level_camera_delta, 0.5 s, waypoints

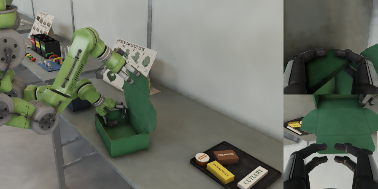R -23 413 1038, 67 68 29, -40 0 92, 16, tips 19 -16 130, 18 16 130, -18 16 130, -18 -16 131. L -99 688 1192, 56 76 33, 73 -64 25, 16, tips 18 16 130, 18 -16 131, -18 -16 131, -18 16 130. Base. Camera 1522, 1 42 91, 100 -1 0

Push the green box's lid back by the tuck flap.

R503495504500500498501t500500500i500500500m500500500r500500500 L499508502502500498499t500501501i500501500m500500500r500500500 B500500500
